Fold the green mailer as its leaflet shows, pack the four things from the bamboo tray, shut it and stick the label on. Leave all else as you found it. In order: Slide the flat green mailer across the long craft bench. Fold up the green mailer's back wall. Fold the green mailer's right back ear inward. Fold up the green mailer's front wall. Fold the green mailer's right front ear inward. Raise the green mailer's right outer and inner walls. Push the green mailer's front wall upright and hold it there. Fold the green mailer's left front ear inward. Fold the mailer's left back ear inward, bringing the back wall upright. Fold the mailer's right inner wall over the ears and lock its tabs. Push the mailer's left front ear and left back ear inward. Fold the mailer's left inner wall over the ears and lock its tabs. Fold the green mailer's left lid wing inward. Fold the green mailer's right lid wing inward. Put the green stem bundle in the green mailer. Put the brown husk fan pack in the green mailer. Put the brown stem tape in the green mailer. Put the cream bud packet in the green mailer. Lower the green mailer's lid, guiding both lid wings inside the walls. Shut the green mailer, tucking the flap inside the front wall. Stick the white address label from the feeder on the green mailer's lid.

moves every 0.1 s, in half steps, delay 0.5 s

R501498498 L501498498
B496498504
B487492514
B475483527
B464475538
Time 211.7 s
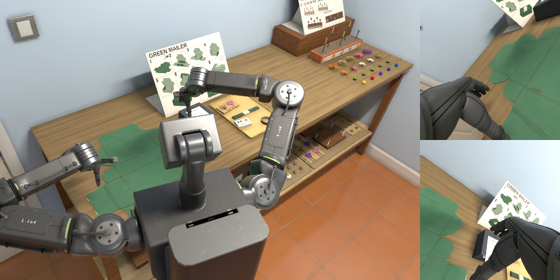C542 R487691507500600500462500593081t513490603i518589604m503590605r489590602l476588586e570647464 L413719444500600500538500407081t513510603i518411604m503410605r489410602l476412586e372673364

B456470546
B452467551
B452467552
B455469549
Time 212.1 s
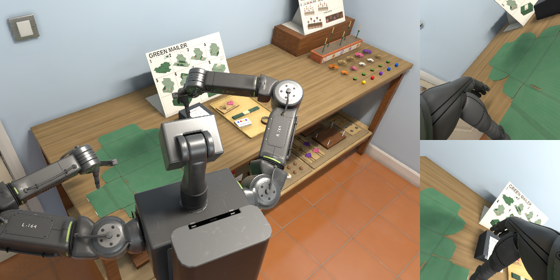C542 R486691505501600500460501592081t513490603i518589604m503590605r489590602l476588586e570647464 L414719439501600500540499408081t513510603i518411604m503410605r489410602l476412586e375673360

B462474541
B472481531
R499502502 B484489518
hold
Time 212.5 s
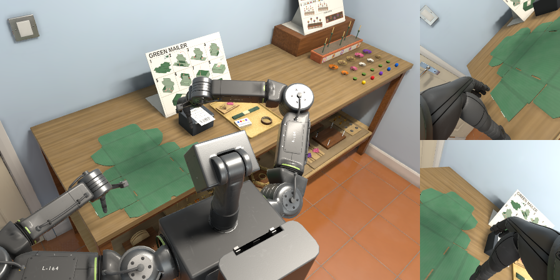C542 R487690485500600500446500584081t513490603i518589604m503590605r489590602l476588586e576647459 L427718410500600500554500416081t513510603i518411604m503410605r489410602l476412586e401673324

hold
hold
hold
hold
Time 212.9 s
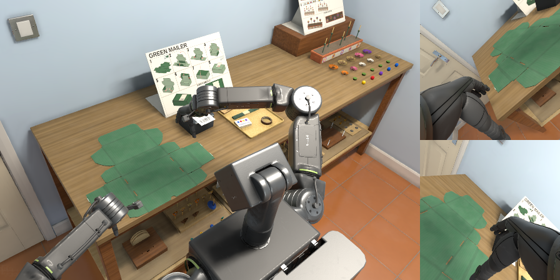C542 R489690475500600500438500579081t513490603i518589604m503590605r489590602l476588586e579647458 L436718394500600500562500421081t513510603i518411604m503410605r489410602l476412586e417673308

hold
L502500501
hold
hold
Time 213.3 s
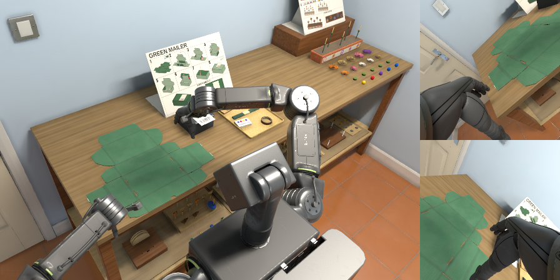C542 R488691476501600500438500578081t513490603i518589604m503590605r489590602l476588586e580647458 L435719394500600500562500422081t513510603i518411604m503410605r489410602l476412586e419673306

hold
hold
R503500499
Re497496501 Le499496502
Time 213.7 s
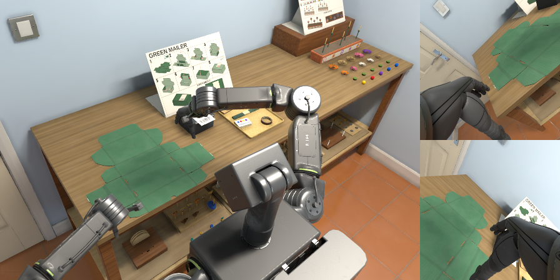C542 R489691475500600500438500578081t513490603i518589604m503590605r489590602l476588586e580647458 L436719394500600500562500422081t513510603i518411604m503410605r489410602l476412586e419673306

Re499492504 L501500498e499490502
Re498486506 Le499484504
Re497482508 L503500499e497480503
Re497476508 Le496478505
Re495474509 Le496474505
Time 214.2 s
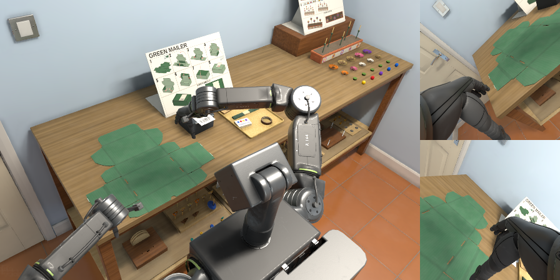C542 R489691475500600500438500578081t513490603i518589604m503590605r489590602l476588586e580647458 L436719394500600500562500422081t513510603i518411604m503410605r489410602l476412586e419673306

R503502499e495470509 Le496470505
Re495468509 Le497466508
Re494468511 Le497466508
Re492466510 Le497464509
